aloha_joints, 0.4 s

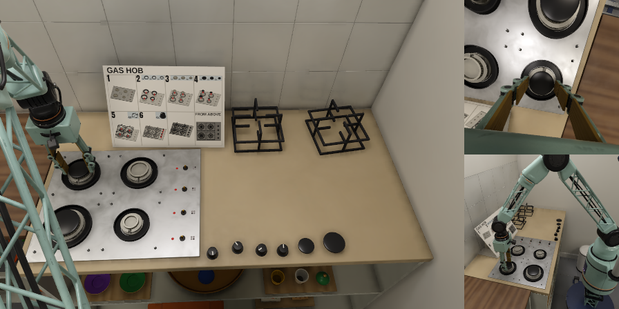R joints -22 38 106 0 36 17, 722 276 54, 0 0 -100, -9 100 0, 73. Torso joints 101. Camera 30 -201 1005, 61 -4 -79, -3 -100 3
[-0.379, 0.660, 1.857, -0.001, 0.625, 0.293, 0.42, 0.101]

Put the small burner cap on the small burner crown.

[-0.375, 0.641, 1.856, -0.001, 0.646, 0.289, 0.46, 0.101]
